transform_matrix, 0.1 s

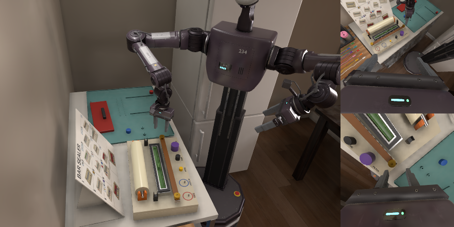R 383 -237 1010, 0 0 -100, 6 -100 0, 48. L 469 218 1288, -2 -67 -74, -100 3 0, 110. Base. Camera 1319 244 1830, -75 -35 -57, -46 89 6
right matrix: 0.998 0.059 0.004 0.383 0.059 -0.998 0.001 -0.237 0.004 0.000 -1.000 1.010; gripper: 0.048
left matrix: -0.023 -1.000 -0.021 0.469 -0.738 0.031 -0.674 0.218 0.674 0.000 -0.739 1.288; gripper: 0.110
base: 0.000 0.000 0.000

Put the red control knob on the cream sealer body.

right matrix: 0.998 0.067 0.004 0.361 0.067 -0.998 0.001 -0.297 0.004 -0.001 -1.000 1.008
left matrix: -0.022 -1.000 -0.022 0.468 -0.739 0.031 -0.673 0.218 0.674 0.001 -0.739 1.288
